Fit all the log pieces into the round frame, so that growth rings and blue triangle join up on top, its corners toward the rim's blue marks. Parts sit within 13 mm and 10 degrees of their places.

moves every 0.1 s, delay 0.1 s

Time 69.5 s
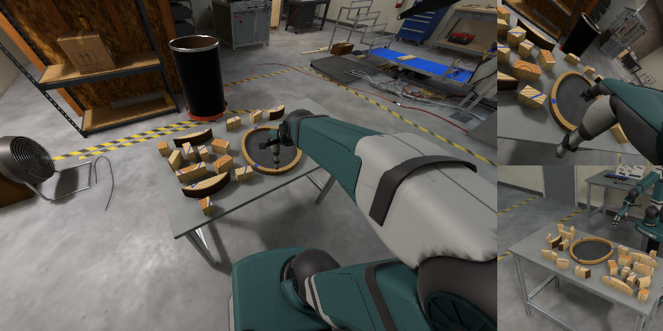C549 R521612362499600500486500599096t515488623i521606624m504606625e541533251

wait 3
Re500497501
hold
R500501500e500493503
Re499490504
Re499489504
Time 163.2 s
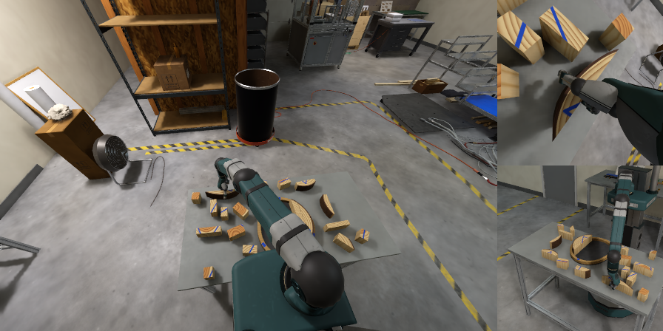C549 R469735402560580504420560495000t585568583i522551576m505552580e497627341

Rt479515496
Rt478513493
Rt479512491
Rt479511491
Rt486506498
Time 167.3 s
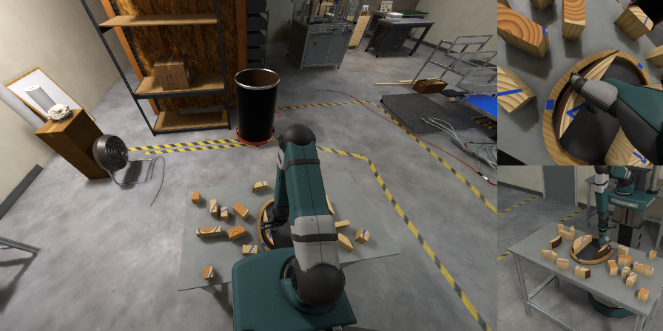C549 R531729325506579439493561579000t569581580i523552577m505552580e533582345

R497507499
R498505500501500500500
hold
hold
hold
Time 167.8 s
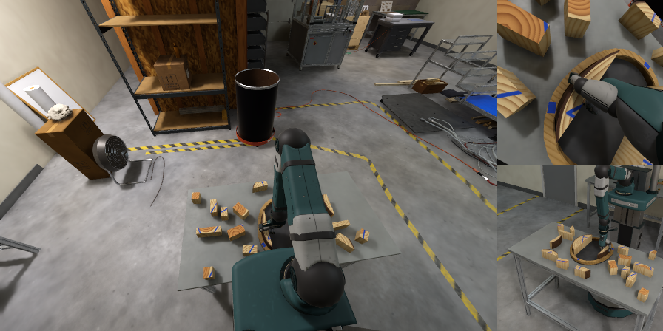C549 R529732324506580440493560579000t569581580i523551576m505552580e531586347

Rt513494498
Rt515492498
Rt515492498
R500500500t514490497
Rt513490497
Rt513489497
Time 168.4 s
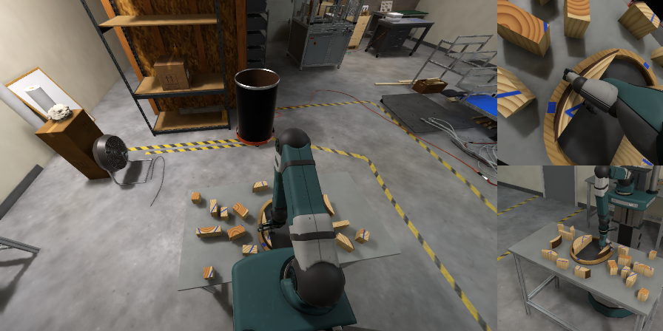C549 R529732324506580440493560580000t585573577i522551576m505552580e531586347

Rt512488496
Rt511488496
Rt509489496
Rt506493497
Rt503496497
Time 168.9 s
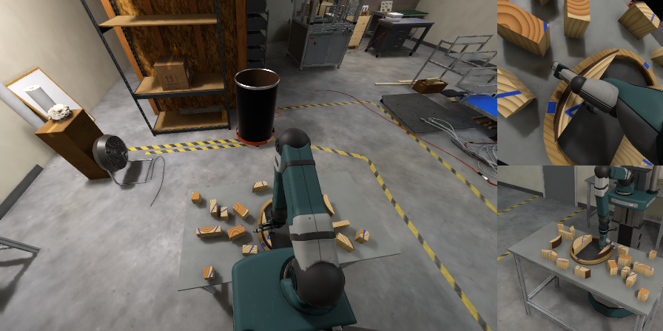C549 R530732324506580440493560580000t604555572i522551576m505552580e531586347

Rt502498498
R500499500t503500494
R500495500t503501495
R501488500t502501495
R501475500t501502497
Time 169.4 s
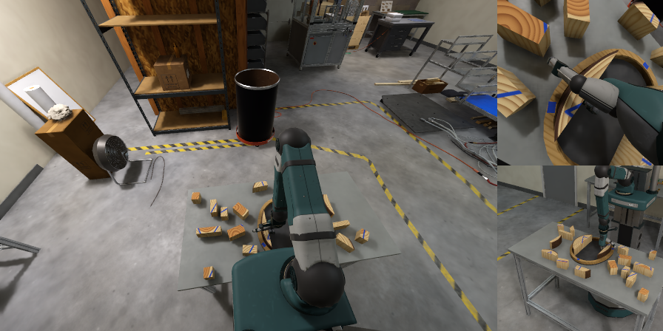C549 R530731324506580440493560580000t609552566i522551576m505552580e531585346

R501466499500501500500t501502497
R501470499
R500480500t499504498
R500489501t498505498
R500495500
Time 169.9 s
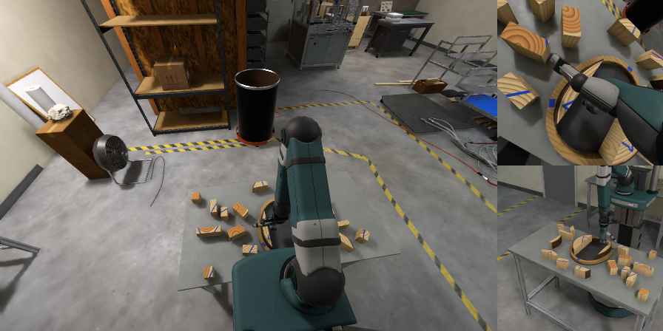C549 R530718325505580441493560580000t610554562i522551576m505552580e532570339

R500498500t498503499
Rt498503500
hold
hold
R487501512500498500500
R472501524500496500500
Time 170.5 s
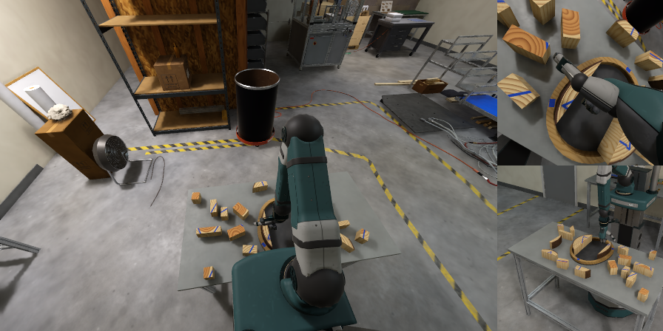C549 R530716324505580440493560580000t607560560i522551576m505552580e533569338

R458502532500496500500
R449502537500497500500
R446502538500499500500t500500499
R444502537500501500500
R444503537500503500500
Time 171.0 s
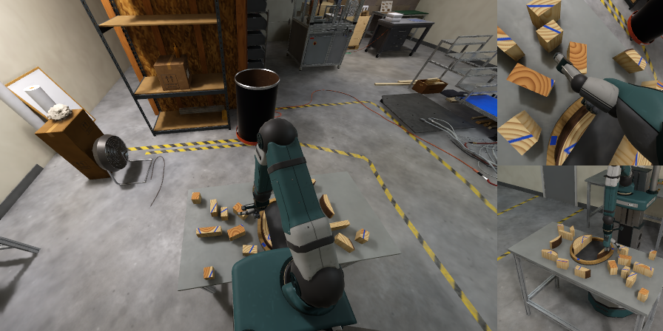C549 R507717341509580440489560579000t607561560i522551576m505552580e515571336

R444503537501504500500t500501499
R444502537501504500500
R446502536501505500500
R454502530501505500500t501499499
R465501522501504500500
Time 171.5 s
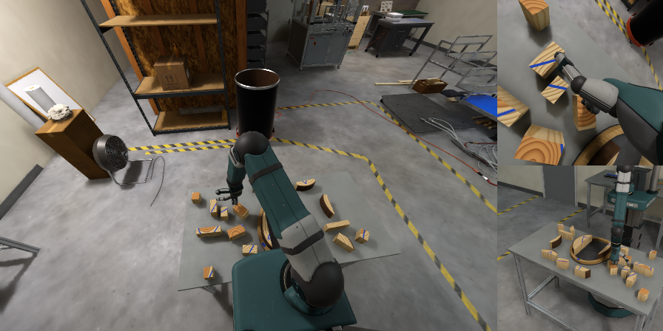C549 R476719361505579439494561579000t607561558i522551576m505552580e500581335

R480500513t502498499
R492500506501501500500t502498499
Rt502498499
Rt502498499
Rt502498499
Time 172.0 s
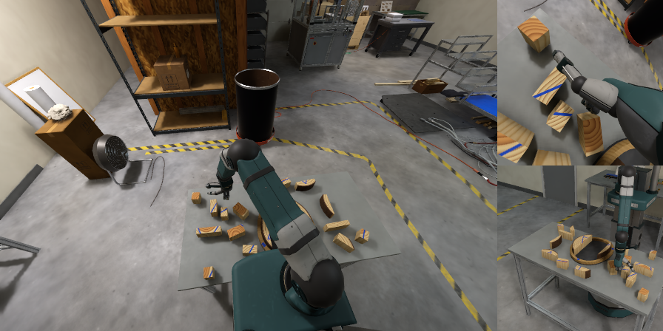C549 R466719367502580440497560580000t610559557i522551576m505552580e495586335

hold
R499501499500500500500t502498498
R489503497500498500500
R479507495500496500500
R477515494500495500500t501499499
R481522495500496500500
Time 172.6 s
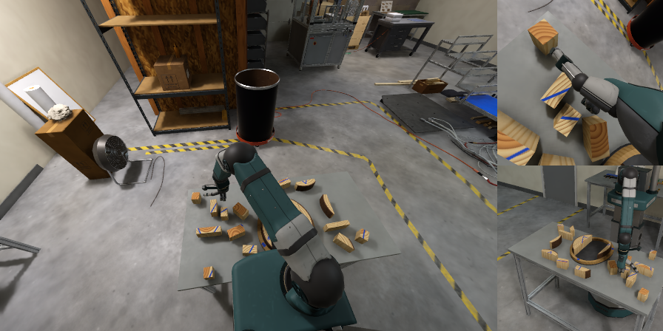C549 R460722366505580440494560580000t613556555i522551576m505552580e493589334

R490527497500498500500
R497529499t500499501
R500523500
R500514500
R500507500t499500501
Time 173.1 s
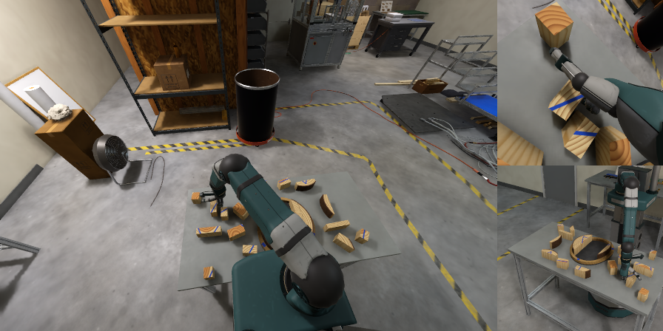C549 R456735365507579440492561579000t613555555i522551576m505552580e488601335

hold
Rt499501501
Rt499502500
Rt499488510
Rt497487515
Rt495493516
